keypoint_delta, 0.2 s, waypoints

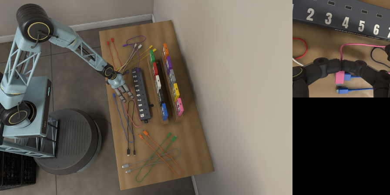R -153 1368 593, 33 94 -2, 31 -13 -94, 0, tips 0 -12 158, 30 95 177, 0 8 160, -30 95 176. Base. Camera 1420, 0 94 35, 100 0 0

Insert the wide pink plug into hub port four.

R487500486530484529533485530t500505497i500500500m500491495r500500500 B500500500
